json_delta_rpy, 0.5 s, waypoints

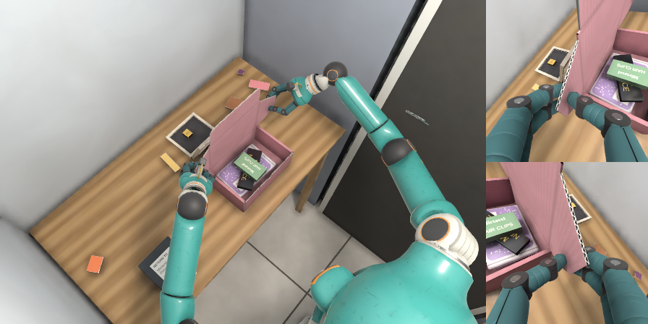R 659 -358 964, 52 55 -66, 84 -45 29, 0, tips 0 -8 144, 12 7 146, -12 8 147. L 641 -19 992, 54 -53 -65, -81 -52 -26, 0, tips 0 8 145, 12 -7 146, -12 -9 147. Base. Camera 199 283 2023, 31 -35 -88, -71 -70 3

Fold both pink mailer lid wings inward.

{"right": {"position": {"x": -23.4, "y": 11.1, "z": 0.3}, "rotation": {"roll": 7.5, "pitch": 2.2, "yaw": -20.1}, "thumb": {"thumb_x": 0.0, "thumb_y": 13.4, "thumb_z": -6.9}, "index": {"index_x": 0.0, "index_y": -10.5, "index_z": -4.9}, "middle": {"middle_x": 0.0, "middle_y": -13.8, "middle_z": -6.0}}, "left": {"position": {"x": -22.5, "y": -15.5, "z": 1.4}, "rotation": {"roll": -3.3, "pitch": 5.9, "yaw": 20.5}, "thumb": {"thumb_x": 0.0, "thumb_y": -14.1, "thumb_z": -7.6}, "index": {"index_x": 0.0, "index_y": 11.4, "index_z": -5.8}, "middle": {"middle_x": 0.0, "middle_y": 13.4, "middle_z": -5.9}}, "base": {"forward": 0.1, "left": 0.0, "turn_left": 0.0}}
